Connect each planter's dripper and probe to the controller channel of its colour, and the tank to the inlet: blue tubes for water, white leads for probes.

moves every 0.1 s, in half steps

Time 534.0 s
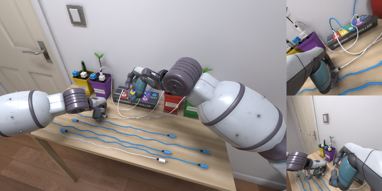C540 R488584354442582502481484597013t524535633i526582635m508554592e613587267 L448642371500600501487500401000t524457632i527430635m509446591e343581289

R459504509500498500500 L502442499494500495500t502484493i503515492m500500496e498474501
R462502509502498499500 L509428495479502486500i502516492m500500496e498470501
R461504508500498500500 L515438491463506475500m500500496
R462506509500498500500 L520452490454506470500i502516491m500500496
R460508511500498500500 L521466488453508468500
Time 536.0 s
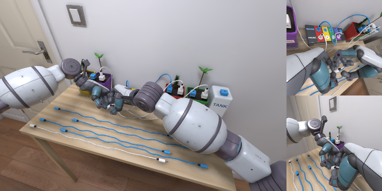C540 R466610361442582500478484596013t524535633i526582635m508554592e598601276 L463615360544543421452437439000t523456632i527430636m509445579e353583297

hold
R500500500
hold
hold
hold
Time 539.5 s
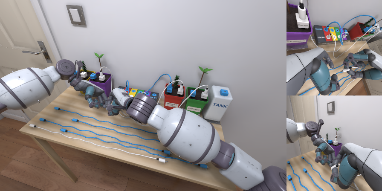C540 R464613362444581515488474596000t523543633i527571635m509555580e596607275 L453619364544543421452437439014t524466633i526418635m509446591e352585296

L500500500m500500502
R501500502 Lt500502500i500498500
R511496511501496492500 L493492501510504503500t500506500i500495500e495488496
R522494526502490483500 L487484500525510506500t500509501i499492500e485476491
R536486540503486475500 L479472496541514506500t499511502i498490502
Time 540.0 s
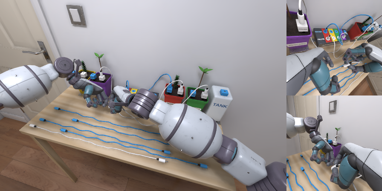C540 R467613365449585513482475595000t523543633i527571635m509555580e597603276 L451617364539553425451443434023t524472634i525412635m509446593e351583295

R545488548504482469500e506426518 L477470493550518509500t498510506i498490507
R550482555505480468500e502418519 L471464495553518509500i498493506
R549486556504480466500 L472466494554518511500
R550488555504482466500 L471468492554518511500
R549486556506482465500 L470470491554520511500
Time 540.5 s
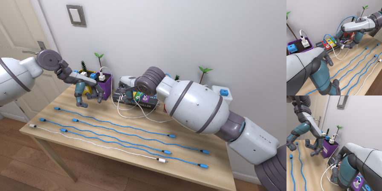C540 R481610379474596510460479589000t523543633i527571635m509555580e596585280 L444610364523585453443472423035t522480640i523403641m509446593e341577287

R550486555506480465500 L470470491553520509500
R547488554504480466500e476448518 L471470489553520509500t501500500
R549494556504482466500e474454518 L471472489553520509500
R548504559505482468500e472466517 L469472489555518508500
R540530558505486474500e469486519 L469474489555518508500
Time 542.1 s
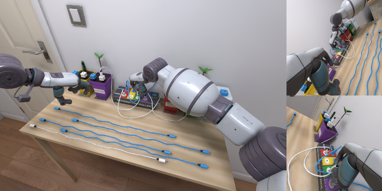C540 R498621401505599515438492578000t523543633i527571635m509555580e586578287 L430600363506597524423519440035t523480640i523403642m509446593e323572261

R500518500504500499500
R500516500
R500514500
R500510500
hold
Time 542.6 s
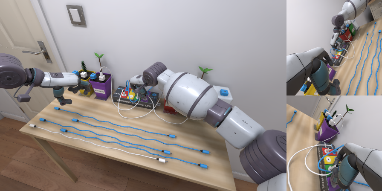C540 R498624400506598517438490578000t523543633i527571635m509555580e587581287 L431600363506597524423519440035t523480640i523403642m509446593e323572261

hold
R500514503
R500522503
R500528503e499506498
R500528503
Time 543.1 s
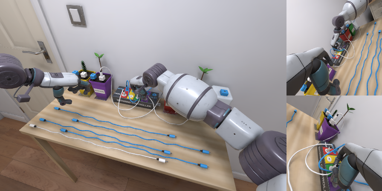C540 R498625401506598517438490578000t523543632i527571635m509555579e587581287 L431600362506597524423519440035t523480640i523403642m509446593e323571261

R500534503
R500540503
R500544503
R500544503
hold
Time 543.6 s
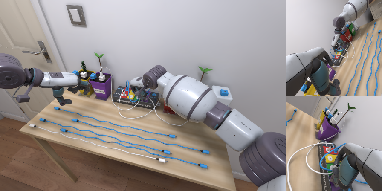C540 R498627401505598517438489578000t522543632i527571635m509555579e586582286 L431599362506597524423520440035t523480640i523403642m509446593e323571261

R500544503
hold
hold
R500524500
R500506500
R498498501
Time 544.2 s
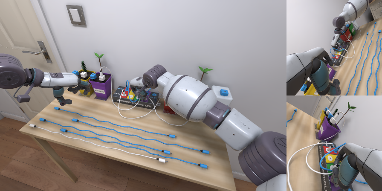C540 R498627401505599516438491578000t522543632i527571635m509555579e586582287 L430600363506597524423519439035t523480640i523403642m509446593e323571261

R498494501
hold
Rt505522489i505479488m500501499
R499496498t505523488i505479487
Rt505524487i505478486
hold
Rt504522488i504480487m500499501 L505498496502498499500t500496494i501504494
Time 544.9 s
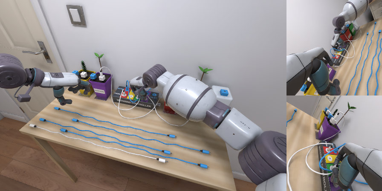C540 R498627401506598516438491578000t523543633i527570636m509556579e586582287 L431600363506597524423519439035t523480640i523403641m509446593e323571261

Rt503511494i502491493m500499506 L515494493t501493494i502507494
Rt502499499i500505498m500498512 L527490489503496498500t501490495i502509495
Rt501494501i498510500m500500510 L537488486503494498500t500490498i501510498
Rt501493501i498510500m499501509 L543486484505494496500t500493499i501506499
Rt501494501m499501508 L546484484504494495500i501505500
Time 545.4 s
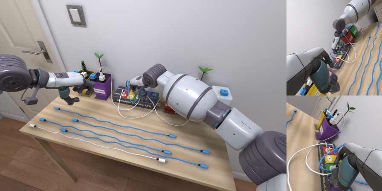C540 R498626401506598517438490578010t524537633i526580635m508555591e587582287 L439597360507596527426523437016t524467633i526416635m509446593e324572263

R495488494t501498500i500502500 L543486484504494495500t500499500
R485462481e506474501 L543486484505494496500
R476428463i500499500m500500501e513456497 L545484483505494496500t500499500e512496521
R477402444t500501500e521444494 L545484483505494496500t500499499i500503499m500500499
R496400427498506501500m500499498e541448478 L545482483505494496500t501500500i500501500m499500500
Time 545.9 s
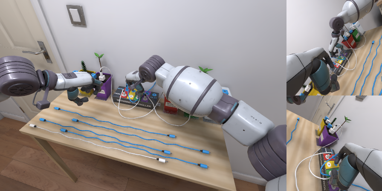C540 R494611392506598517438490578011t525536633i526580635m508555596e589574286 L450593356509595531431528434013t524466633i526419635m509446593e327572268

R526418414497514502500m500499497e561456465 L545486483505494496500t500499500m499500500
R561452409494526505500e579472451 L546484484505494496500i500499500m500500501
R586492408492536506500e587492440 L546488484505494496500
R598516411491544507500e587502432 L546484484505494496500
R601526411489546506500e584506429 L545484486505494496500
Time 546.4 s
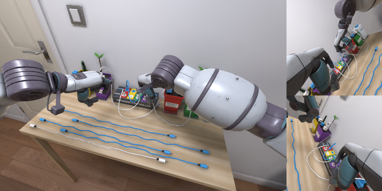C540 R511604369505599511463491592010t525537633i526580635m508554593e608568273 L462589352511593535435533431012t524465633i526419635m508446593e332572275

R601526411489548506500e579508429 L545486483503494498500
R602528413489548506500e575510427 L543486484503494498500
R602530413489546506500e569510423 L545484486505494496500
R602538413489546506500e564514422 L545486483505494496500
R588558424491540505500e554522430 L545484483505494496500
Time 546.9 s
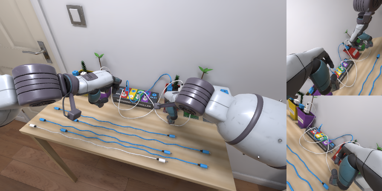C540 R536611347501600503503497600010t525537633i526580635m508554593e627571254 L473585348512591539440538429012t524465633i526419635m508446593e339572285

R565590444492530503500e538538445 L545486483505494496500
R538604468494518502500e520544467 L540490486503494498500
R517592486 L532490493503494498500
R505564496 L519494495
R500528500499500498500 L508496497
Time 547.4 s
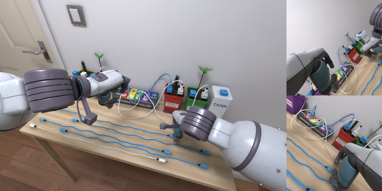C540 R543632341500600500514500599010t525537633i526580635m508554593e633581245 L481582346512590542444541428012t524465633i526419635m508446593e347573293

hold
L499500498
hold
R500504500
R502516503500504500500
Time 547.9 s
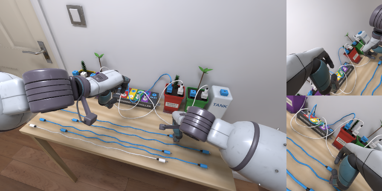C540 R543632341500600500514500599010t525537633i526580635m508554593e633581245 L481582345512590542444541428012t524465633i526419635m508446593e347573293

R502530503502508499500
R504540502502508499500
R503542500500506500500e497516500
R503532500
R501518502
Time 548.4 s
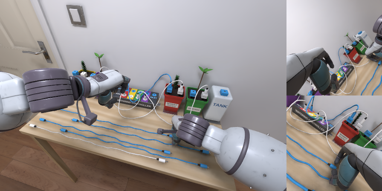C540 R544641341500600500519500598010t525537633i526580635m508554593e632585246 L481582345512590542444541428012t524465633i526419635m508446593e347572293

R500508500
hold
hold
R500500500i500499500 L509500498495500496500
Rt500504500i501496501 L518502496491500492500
L529504495487502490500
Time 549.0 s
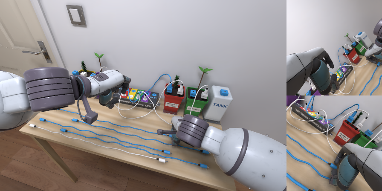C540 R544641341500600500519500598009t525537634i526579635m508554593e632586245 L482582345514591539445540427012t524465633i526419635m508446593e348573294

Ri501495500 L533504494485502487500
Rt499503500i500494500 L536502495482502486500
L535502493482502486500
Rt499503500i500495500 L537504492483502485500
Rt501501498i501497498 L535504493483502485500
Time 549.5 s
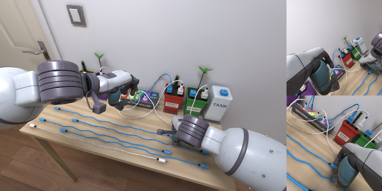C540 R544641341500600500519500598001t524541634i527572636m508554593e632586246 L492583343525593525448535422012t524465633i526419635m508446593e353575298

Rt502508495i502492495m500500497 L535504493483502485500e514506512
R500496500t502514492i503487491m501499496 L536504495482502486500
R500470500498500501500t502515493i503486492 L536504495482502486500
R497440500496500505500t502515493i502485492m500500496 L535504493482502486500
R490430500485496519500m500500496e504468499 L535504493483502485500
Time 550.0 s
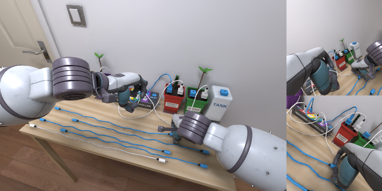C540 R544636341499600499519501598000t524544632i532570634m509553589e632584246 L501584340537593510450528418012t524465633i526419635m508446593e358577302

R482438499472492532500t503515493m500500496e504474499 L535504493483502485500
R477452500464490541500i495487493m500500496e501488502 L537504492482502484500
R474464500463490544500e496504505 L538506493482502484500
R476472501463492544500t505515493m500500496e491508512 L536508495483502485500
R476474501463492544500 L536510495483502485500
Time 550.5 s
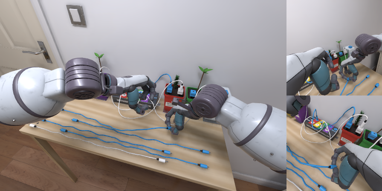C540 R537624340469591471506532595000t522544632i536567635m509553583e632581247 L511585338549587495452522415012t524465633i526419635m508446593e363582305

R474478500463490544500t506515492i495487491m500501497 L538520493483502488500
R474478500464490545500 L538530496486502488500
R474480500464492545500 L532538498490502490500e516526505
R473482498463492544500t506515492i501485491m500502498 L523546500e507524499
R473484498467492539500 L514544499
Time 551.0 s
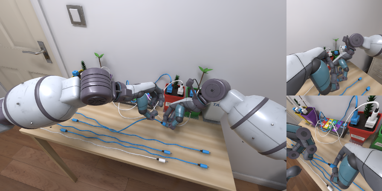C540 R529617338443560443481558580000t525544632i529570635m509555580e627589252 L520593336556582485453516414012t524465633i526419635m508446593e367588307

R479484499473492531500 L508544501
R489492499485496519500i495485490 L508554504
L507568509
L506566508
R497500500t506516492i500485491 L506550505e499520496
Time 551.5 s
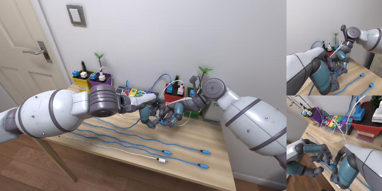C540 R526614337437543435470563571000t524544632i528569635m509556578e624594254 L522607338556582485453517413012t524465633i526419635m509446592e367596305

Rt506516493i502486492 L504528502
hold
hold
hold
hold
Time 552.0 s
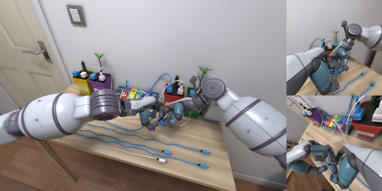C540 R526614337437543435470563571000t525544632i529569635m509556578e624594254 L522610338556581485453517413012t524465633i526419635m509446592e367597305

hold
L497494500
L494488502m500499502
L496486505
Ri501485490 L501490507m500500502
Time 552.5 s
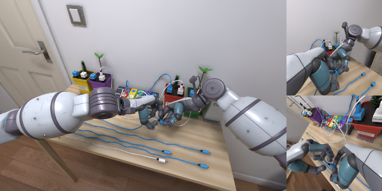C540 R526614337437543435470563571000t526544633i529570636m509556578e624594254 L521609339556581485453517413012t524465633i526419635m509445593e367596305

L507494509
L512500509
L514508505
L510512500
L506512495m500500499
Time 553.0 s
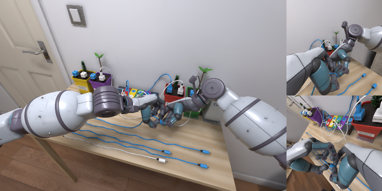C540 R526614337437543435470563571000t526544633i529569635m509556578e624594254 L524609340556582485453517414012t524465633i526419635m509446594e369597306

L502510493
L501506494
hold
hold
hold
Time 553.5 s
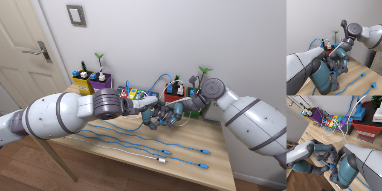C540 R526614337438543435470563571000t526544633i529569635m509556578e624594254 L524610339556582485453517414012t524465633i526419635m509446593e369598306

Lm500500499
L499502498i500501500
L499508493507492502500t500496500i500504500m499500500
L499514488516484505500i500505500m500500501
L503512488516484505500t500496500
